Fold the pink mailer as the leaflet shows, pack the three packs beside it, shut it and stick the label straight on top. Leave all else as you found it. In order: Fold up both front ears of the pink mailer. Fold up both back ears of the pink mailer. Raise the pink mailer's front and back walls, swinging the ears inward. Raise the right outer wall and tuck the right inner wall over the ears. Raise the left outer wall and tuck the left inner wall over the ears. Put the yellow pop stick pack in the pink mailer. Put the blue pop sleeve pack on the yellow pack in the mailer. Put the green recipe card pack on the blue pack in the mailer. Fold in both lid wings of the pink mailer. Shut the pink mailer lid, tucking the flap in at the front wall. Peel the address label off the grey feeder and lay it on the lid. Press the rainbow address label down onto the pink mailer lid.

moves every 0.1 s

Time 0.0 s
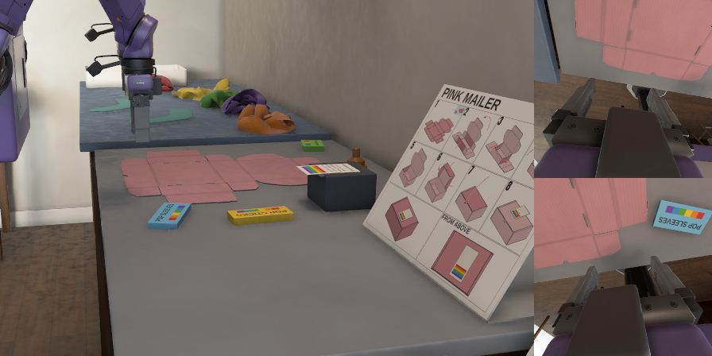C514 R430572604500600500525500403094e409468539 L410558681500600500525500403094e372462618

hold
R500497500 L500497500
R500491500e500491500 L500491500e500491500
R500482500e500482500 L500482500e500482500
R500473500e500474500 L500473500e499474500
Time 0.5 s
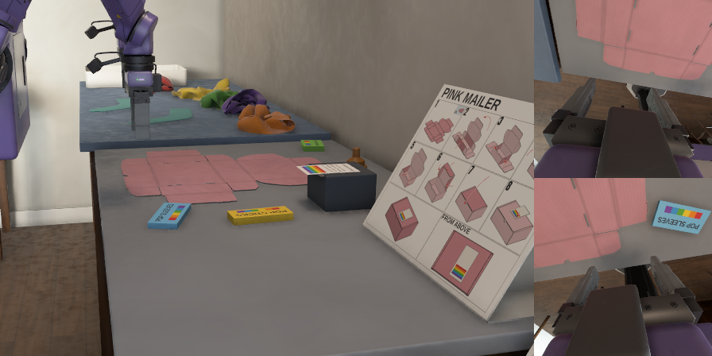C514 R430570604500600500525500403094e409465539 L410556681500600500525500403094e372460618

R499467500e499471498 L499467500e498472498
R500469500e499471498 L500469500e498472499
R500470500e499472499 L500470500e499473499
R500474499e500473500 L500474499e500473500
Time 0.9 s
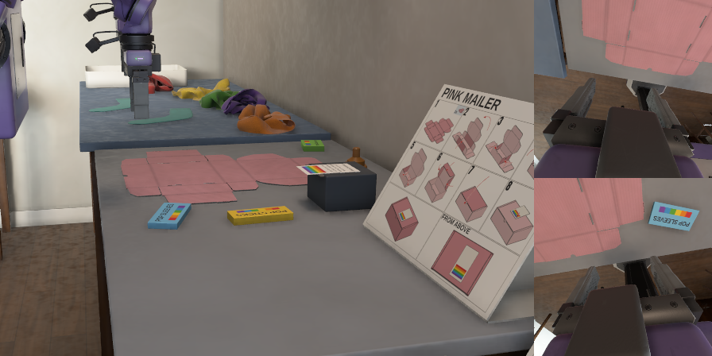C514 R430559604500600500525500403094e408456539 L410545681500600500525500403094e371450618

R500474500e500473500 L500473500e500473500
R500477500e501474502 L500477500e502473501
R500484500e502479503 L500483500e503477502
hold
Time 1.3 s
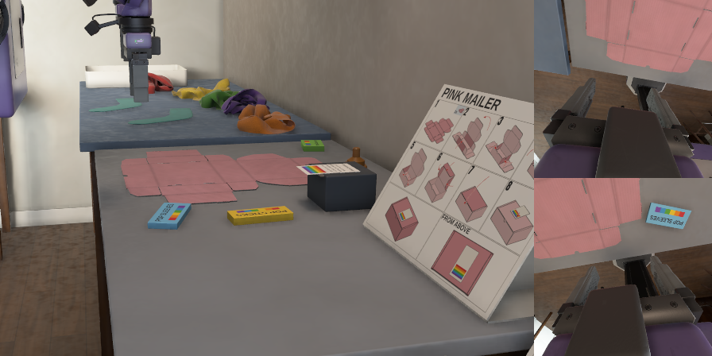C514 R430551604500600500525500403094e409447539 L410537681500600500525500403094e372442618

R500498500
hold
hold
hold
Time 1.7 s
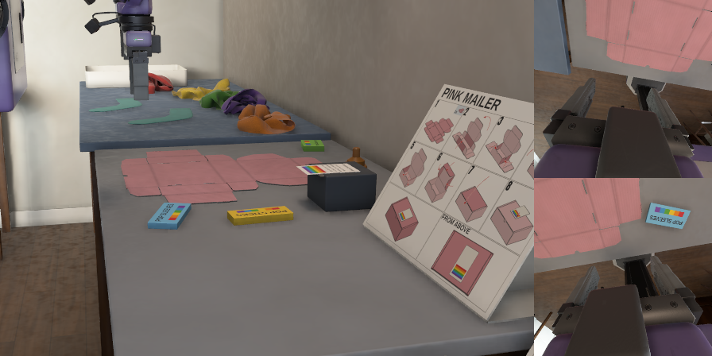C514 R430551604500600500525500403094e409446540 L410537681500600500525500403094e372440618

hold
hold
B500500496
B500500490
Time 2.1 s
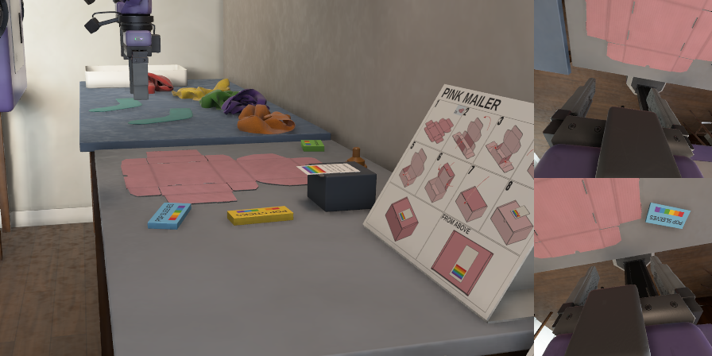C514 R430550604500600500525500403094e409446539 L410536680500600500525500403094e372440618

B500500481
B500500473
B500500465
L501500499 B500500458
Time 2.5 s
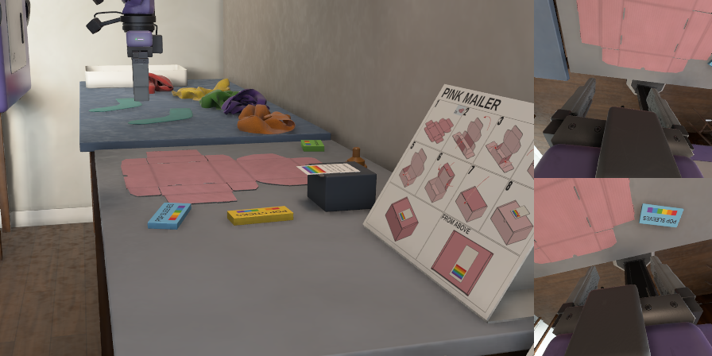C514 R432550599500600500518500402094e407446535 L418536676500600500518500402094e375440616

R500500499 B500500452
B500500445
B500500439
L500499499 B500500433
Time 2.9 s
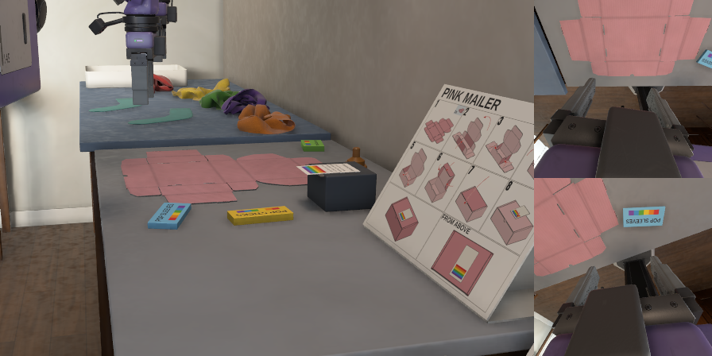C514 R435550585500600500503500400094e401446527 L433537664500600500503500400094e382440611

R500499498 B500500428
B500500424
L500500499 B500500420
B500500416
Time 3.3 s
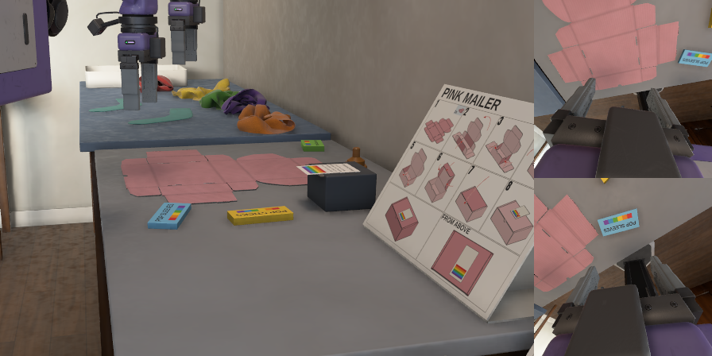C514 R437550566500600500482500402094e391446516 L451536644500600500482500402094e390440603

L500500499 B500500413
B500500411
B500500410
B500500409
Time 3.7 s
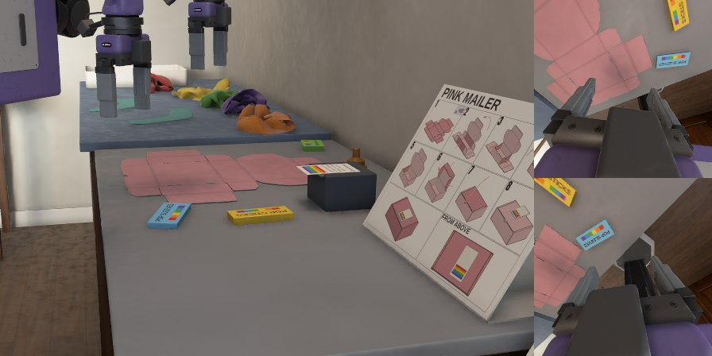C514 R434550547500600500462500408094e376446507 L465537620500600500462500408094e397440591

B500500410
B500500410
B500500412
B500500414
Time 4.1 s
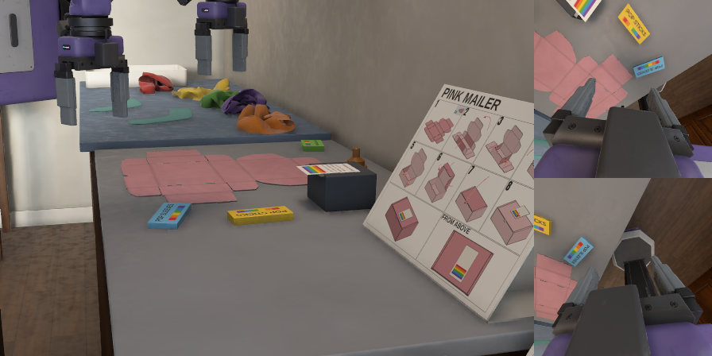C514 R424550523500600500437500422094e360446502 L474537584500600500437500422094e401440578

B500500417
B500500420
B500500425
B500500430
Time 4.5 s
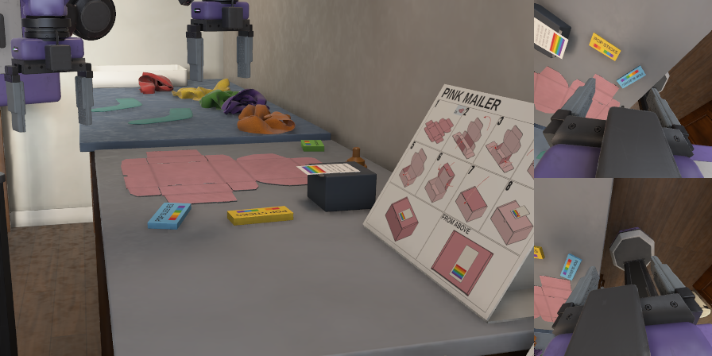C514 R414550509500600500423500436094e344446500 L475536559500600500423500436094e402440566

B500500435
L500500501 B500500441
B500500447
R501500501 B500500454
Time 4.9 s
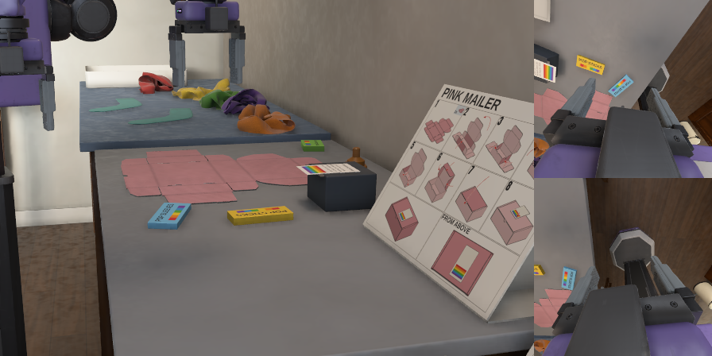C514 R401550497500600500412500453094e333446502 L470536534500600500412500453094e401440556

B500500461
B500500469
L501500501 B500500477
B500500484
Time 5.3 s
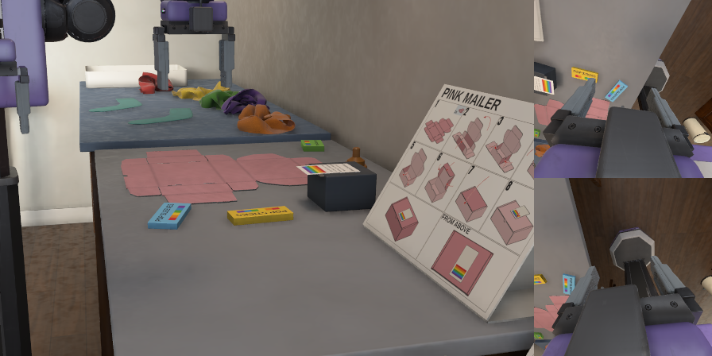C514 R394550493500600500408500460094e327446504 L467536523500600500408500461094e399440551

L501500502 B500500492
B496500497
B486500500
B472500501
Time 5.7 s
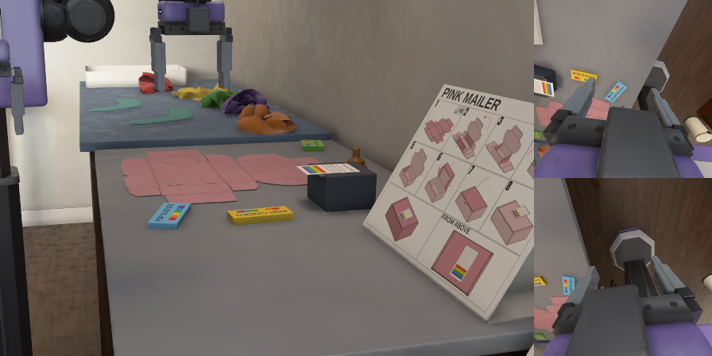C514 R393550492500600500407500463094e325446506 L466537521500600500407500463094e398440553

B459500501
B448500500
B439500500
B434500500
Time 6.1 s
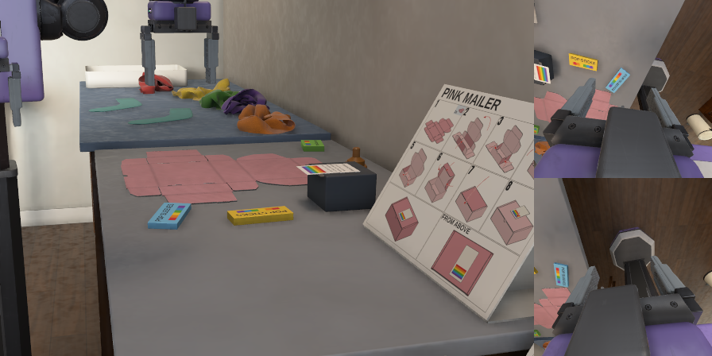C514 R385550512500600500407500462094e318446524 L458537541500600500407500463094e391440571

B432500500
B433500499
B436500499
R500500500 B443500500
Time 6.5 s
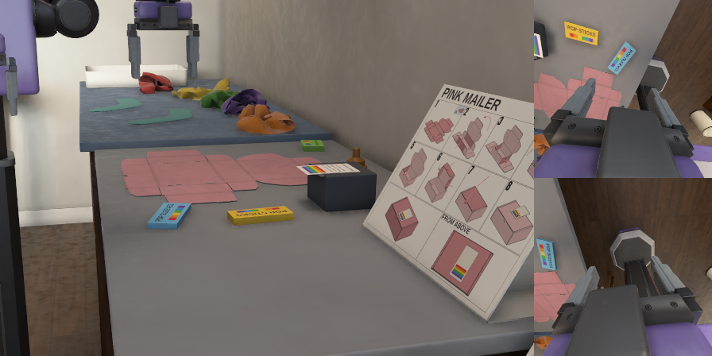C514 R376550534500600500407500462094e308446549 L449536563500600500407500463094e381440596

B452500500
B464500500
B477500500
hold
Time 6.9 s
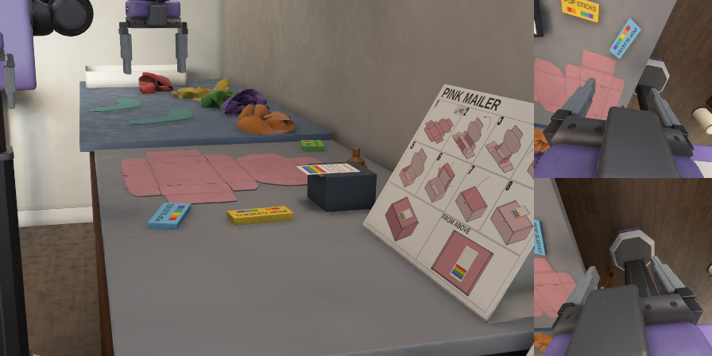C514 R368550552500600499407500463094e302446564 L442536582500600500407500463094e375440611

B499500504
B501500511
B501500519
B500500527
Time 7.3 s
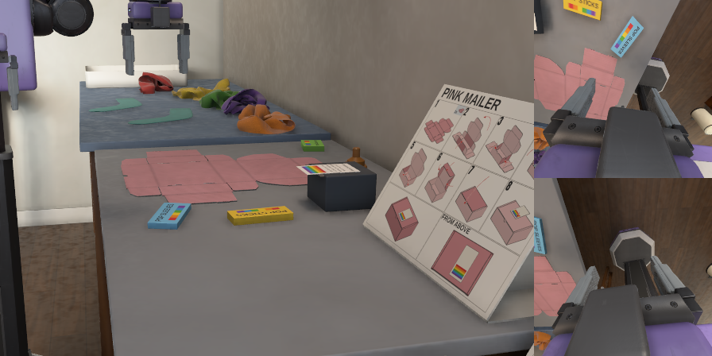C514 R371551552500600500408500460094e303446563 L443537583500600500408500460094e375440612

R500499503 B500500535
L500499502 B499500542
R501500500 B500500548
B500500554
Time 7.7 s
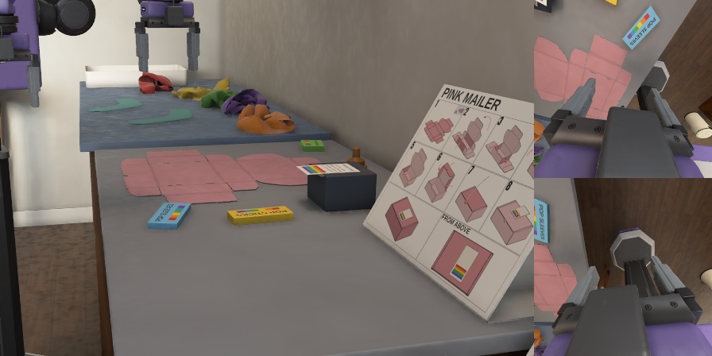C514 R377550558500600500412500452094e311446562 L446536596500600500412500452094e377440618

B500500561
L500500501 B500500567
B500500572
R500500501 B500500576
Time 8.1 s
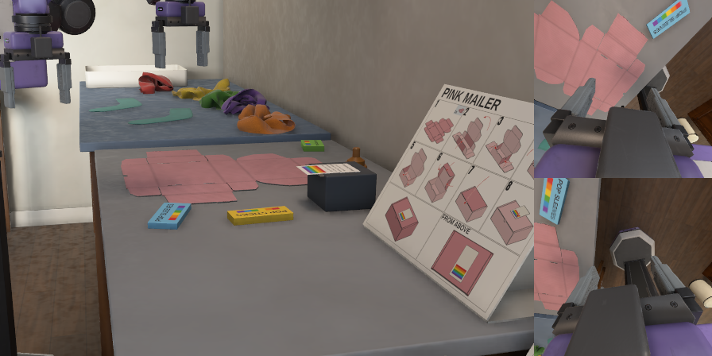C514 R391550570500600500424500435094e323446561 L451536621500600500424500435094e378440628

B500500579
B500500583
L500500501 B500500586
B500500589
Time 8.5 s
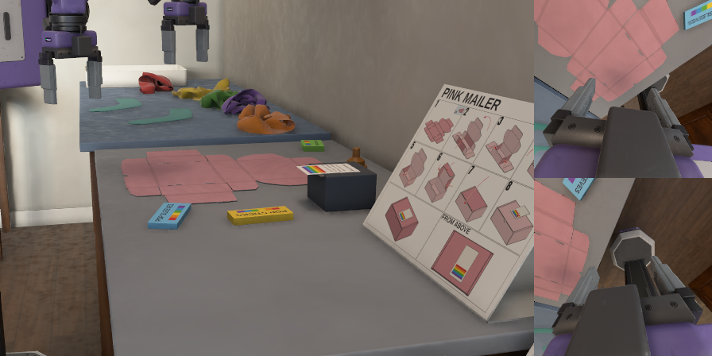C514 R402550587500600500441500420094e339446563 L449536651500600500441500420094e377440641

R500500501 B500500590
B500500591
B500500590
B500500590
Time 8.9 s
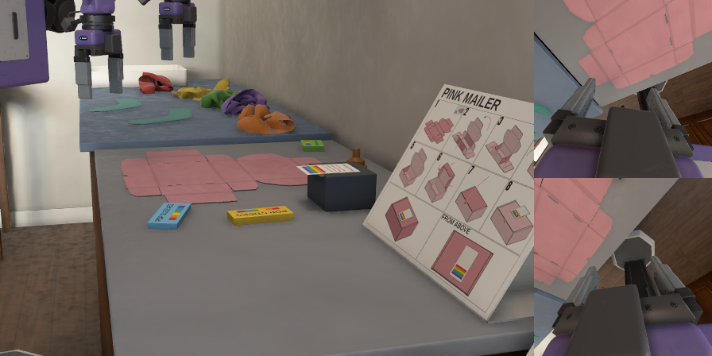C514 R410550609500600500463500407094e355446569 L440536682500600500463500407094e372440654

B500500589
B500500587
B500500584
B500500581
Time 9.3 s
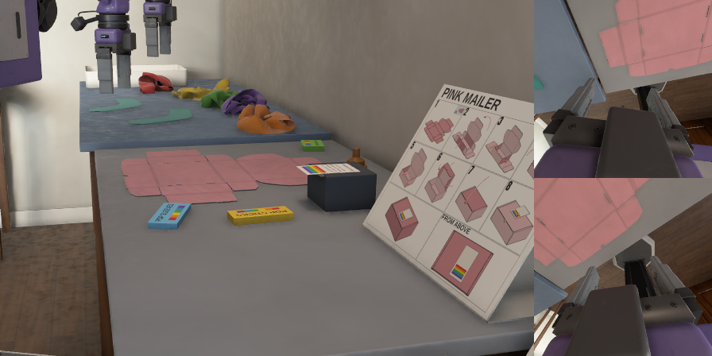C514 R413550631500600500487500401094e369446579 L423536709500600500486500401094e364440665

B500500578
B500500573
B500500568
L500500499 B500500562
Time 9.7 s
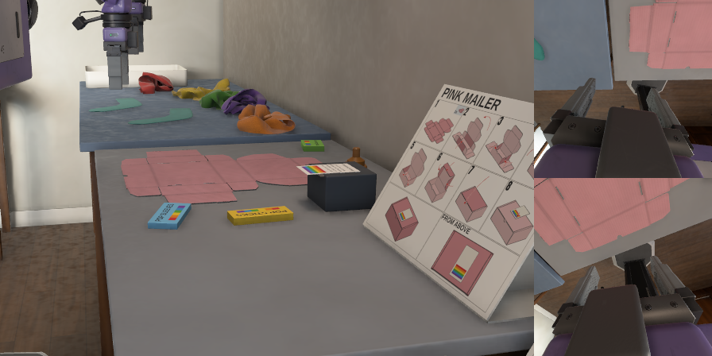C514 R410550649500600500507500400094e378446589 L404536728500600500507500400094e356440673

B500500556
R500500499 B500500549
B500500543
B500500536
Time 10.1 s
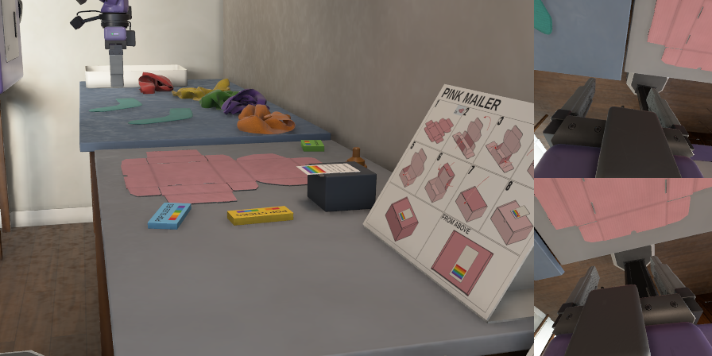C514 R406550662500600500522500402094e384446598 L389537739500600500522500402094e349440677

L501499499 B500500529
R501499499 B500500521
B500500513
L501500499
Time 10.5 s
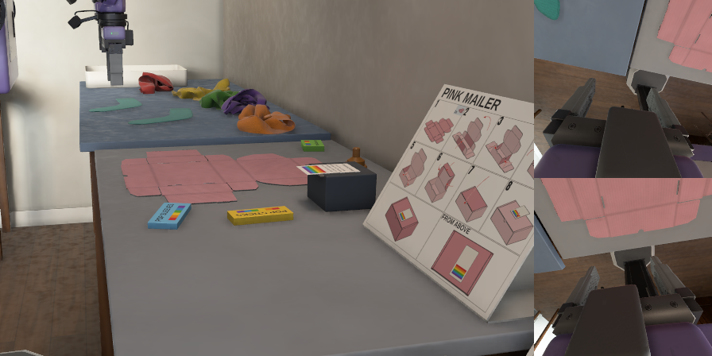C514 R404550667500600500528500404094e385446601 L382536743500600500528500404094e346440679

R500500499
hold
hold
hold
hold
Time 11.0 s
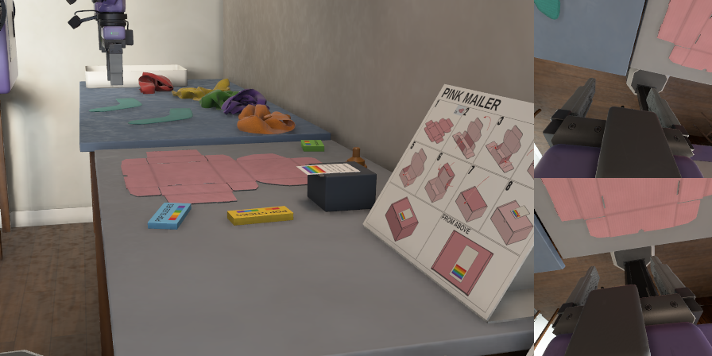C514 R404550667500600500528500404094e385446601 L382536742500600500528500404094e346440679

L499503498499500501500
L497509494497501504500e503500507
L493519487494502509500e506499515
L488529480492504515500e509499525
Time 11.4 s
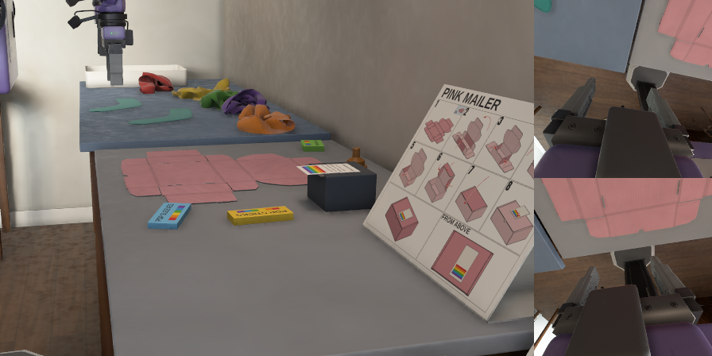C514 R404550667500600500528500404094e385446601 L381539741496600497527499404094e347440681

L482537473489506520500e512501534
L477542467487508524500e515504544
L473544462486511527500e518508552
L472544459487514528500e519512560
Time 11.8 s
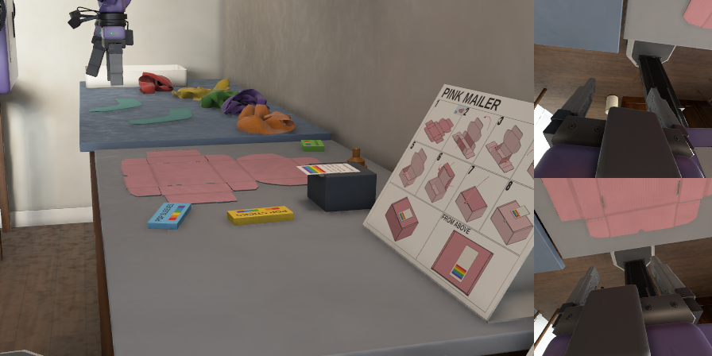C514 R404550667500600500528500404094e385446601 L373554729465593484519491402094e352441694

L472542458488517527500e520519566
L476538459490519523500e518526571
L482535462491520518500e514534573
L491533466494519511500e509541574
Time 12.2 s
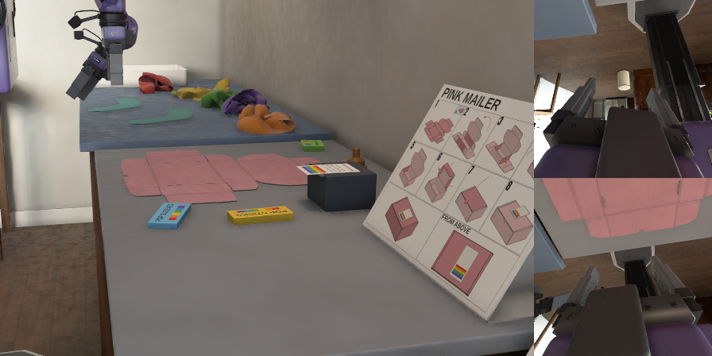C514 R404550667500600500528500404094e385446601 L365567715439578485501482402094e359449716

L502531470496517503500e503548573
L515529474498514494500e496553570
L527526479500509487500e489556566
L538523485502502480500e481558560
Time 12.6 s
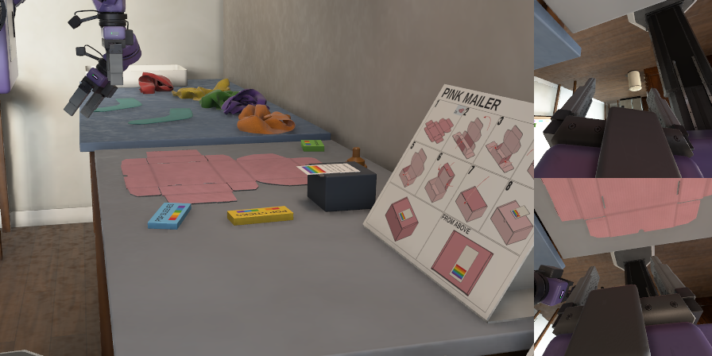C514 R404550667500600500528500404094e385446601 L370577707441581493484480403094e359466740

L547518493505494476500e474557553
L552513502506488473500e468554545
L553507512507483473500e465550537
L551502521508479474500e463545530
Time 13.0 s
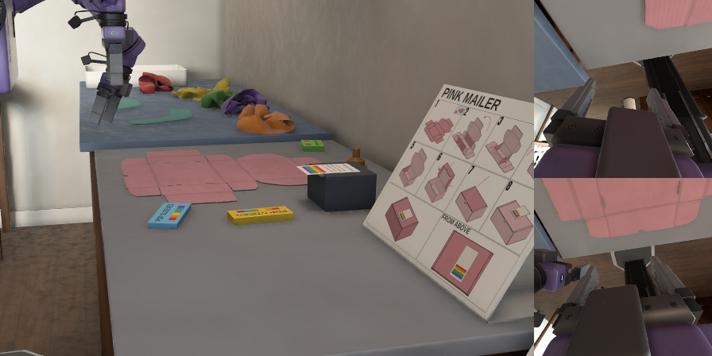C514 R404550667500600500528500404094e386446601 L387581707468595493493491401094e350484756

L546498528508478476500e464539523
L539496532508478479500e467533517
L531494532507480482500e469525513
L523494529506483486500e476518508
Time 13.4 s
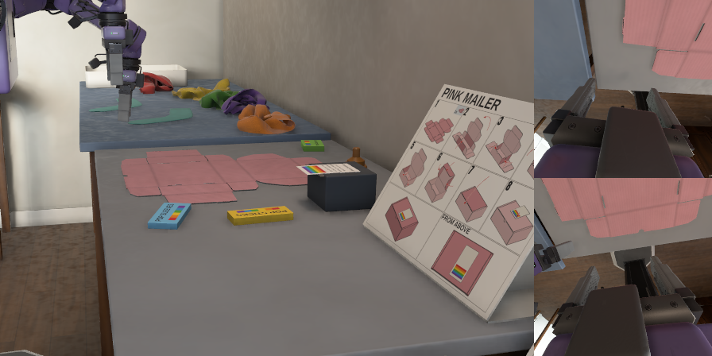C514 R404550667500600500528500404094e385446601 L400580718493600497516498401094e339496763

L515495522505488490500e483512505
L509497513503493494500
L504499506
hold
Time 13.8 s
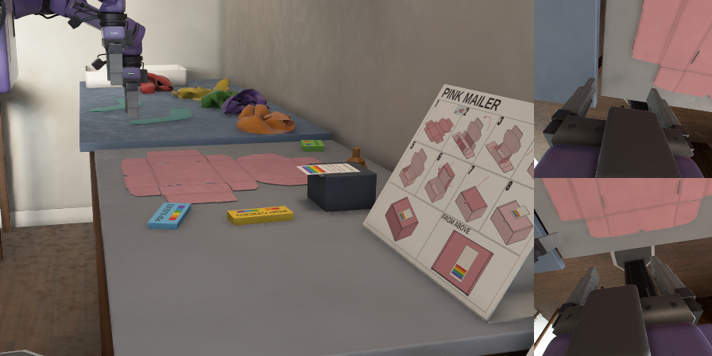C514 R404550667500600500528500404094e386446602 L403579722500600500525500403094e335499764

hold
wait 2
R501499498
R502499495500499501500e510502491
R504498490500497503500e519504484
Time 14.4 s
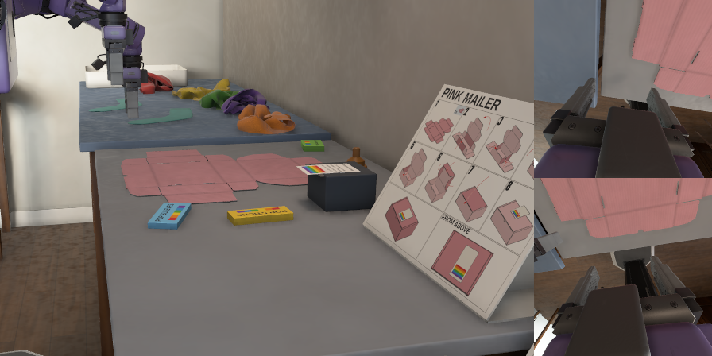C514 R404550666500600500529500404094e386446601 L403579722500600500525500403094e334499764

R507498484500496504500e529507475
R511498479501495505500e535510468
R515500474501495505500e541515461
R519503469501494505500e546521454
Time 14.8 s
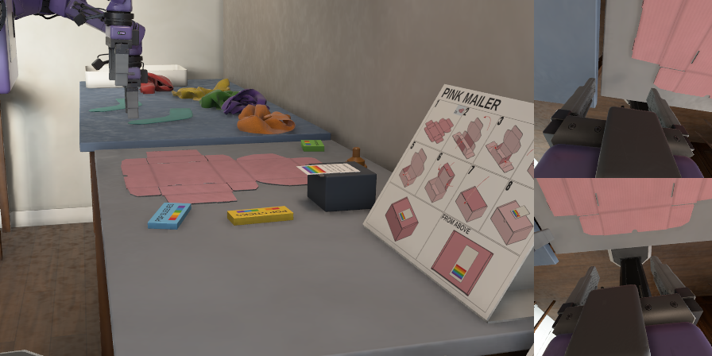C514 R408550659494600501534503406094e397449591 L403579722500600500525500403094e334499764

R523507465502495504500e548529447
R527512460502495503500e546537442
R531518456502497502500e541545437
R533523451502499501500e534551435
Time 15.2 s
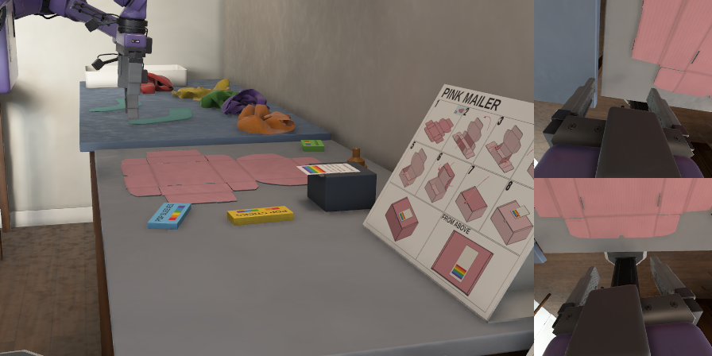C514 R417554646490599503539507408094e412460572 L403579722500600500525500403094e334499764

R533528448502501500500e526555433
R532532446501503498500e517557434
R529535444500505497500e507556437
R526536444499506496500e498553442
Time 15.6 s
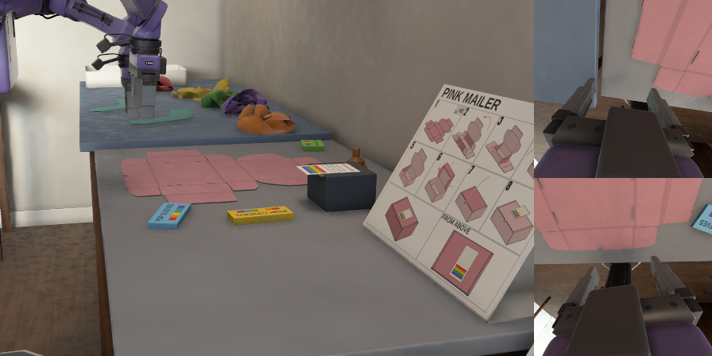C514 R428564627492600505536508407094e419479549 L403579722500600500525500403094e334499764

R522535445498507495500e490547446
R517532448497507495500e486542454
R513528453496507495500e484534462
R509523459496506496500e484527470
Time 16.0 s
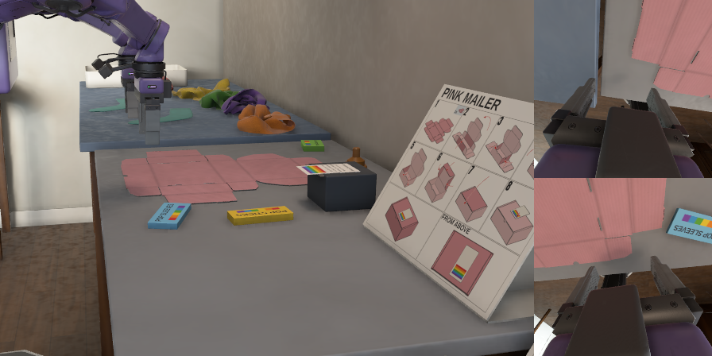C514 R433575610497600503528504404094e415494533 L403579722500600500525500403094e334499764

R506517469496504497500e487519478
R503511479497503498500
hold
R500502496
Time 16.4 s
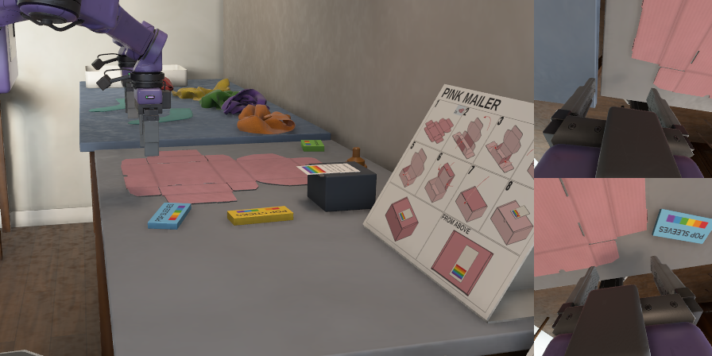C514 R434579603500600500525500403094e411499527 L403579722500600500525500403094e334499764

hold
hold
R500515500500500500460 L506509478500500500460
R500529500500500500460 L513520458500500500460
R500542500500500500460 L516535445500500500460e561500482
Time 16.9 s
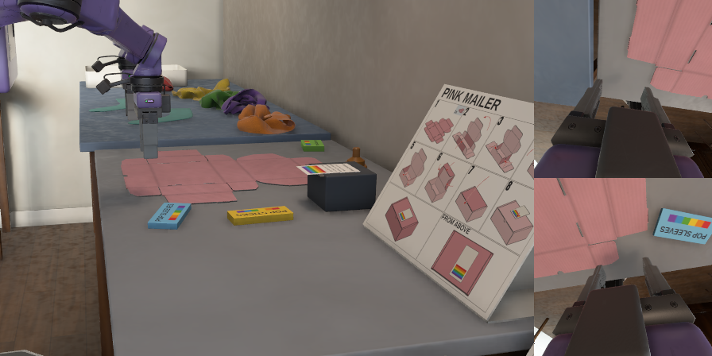C514 R434582603500600499525500403054e412500527 L404581717500600500525500403056e340498763

R502544499501500500460 L516543449500500500460e558508480
R501536499501500500460 L511540464500500500460e541513485
R499523500501500499486 L505531481500500499483
R498511501500500499500 L501518494
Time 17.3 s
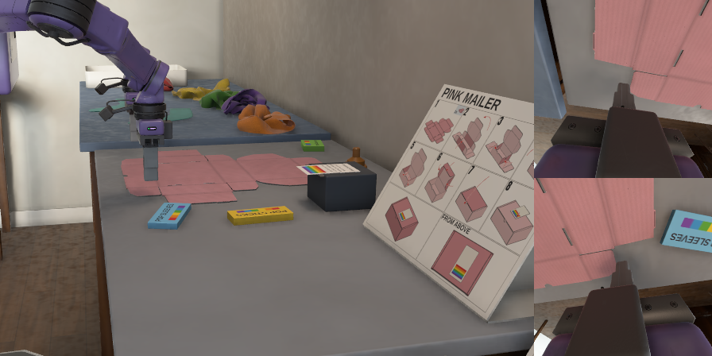C514 R435595603499600500525500403000e414505530 L409594703499600500525501403000e357501757

hold
R500501500
hold
hold
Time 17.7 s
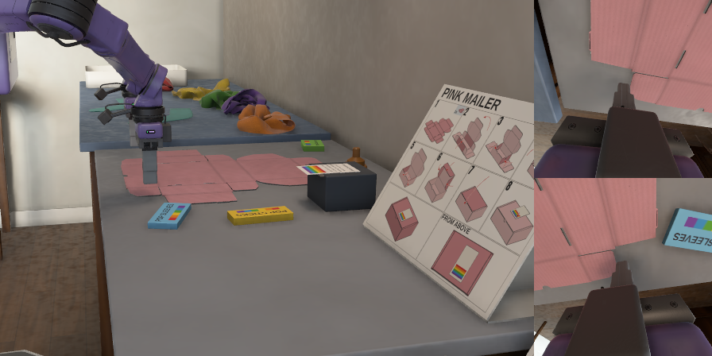C514 R434596603500600500525500403000e414505530 L408596703500600500525500403000e357502757

hold
R499512501 L500512499
R499524501 L500524498
R499527501 L500527497
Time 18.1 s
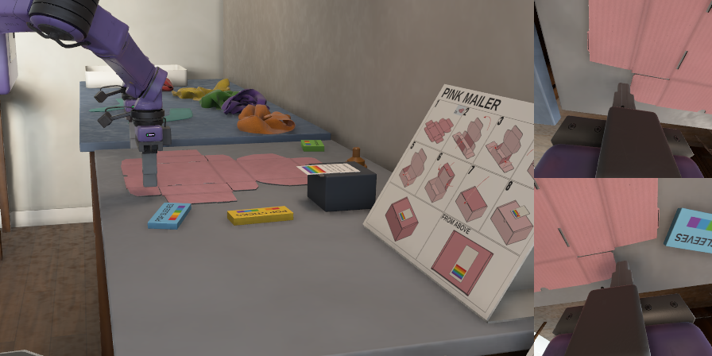C514 R434599603500600500525500403000e415506531 L408599703500600500525500403000e359503756

R500519502 L501520497
R499510502 L501511497
R498506503 L500506497
R498504505 L501503495
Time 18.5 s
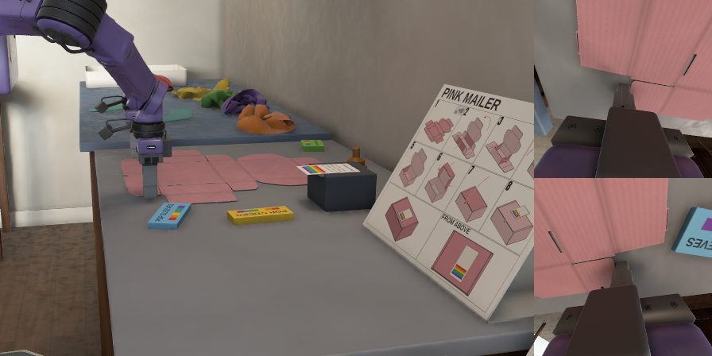C514 R434605604500600500525500403000e417508533 L409605702500600500525500403000e361505755

R498502507 L501502493
R499498507e501502502 L502498493
R499493505 L502493495e500499500
R499484506 L502484494e498494501
